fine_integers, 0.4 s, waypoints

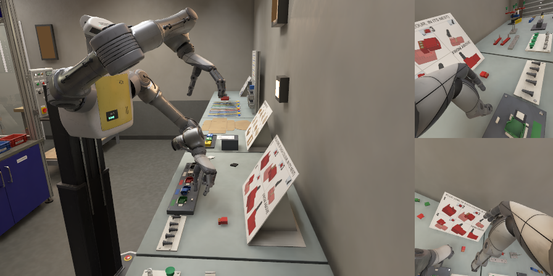R 543 -24 1333, 0 0 -100, 100 0 0, 104, tips 9 -10 133, 25 112 135, 7 113 135, -11 113 131. L 508 -26 931, -14 -30 -94, -91 41 0, 22, tips 14 -24 134, 16 -78 135, 7 -46 80, -11 -44 71. Base. Camera 878 -980 1475, -31 90 -30, 95 32 -3
54287,-2376,133346,-22218,-22207,62,10370,876,-996,13307,2490,11223,13493,654,11267,13535,-1139,11307,13135,50797,-2566,93069,15477,-23870,2593,2218,1417,-2384,13415,1638,-7793,13514,673,-4649,7968,-1072,-4358,7112,0,0,0

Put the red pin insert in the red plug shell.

54131,-2430,133412,-22213,-22210,29,10370,877,-993,13308,2491,11221,13493,655,11266,13535,-1140,11305,13136,60353,-8257,93243,8388,-29281,421,2205,1462,-2364,13421,1628,-7758,13509,674,-4730,8035,-1075,-4315,7054,1,-4,-5
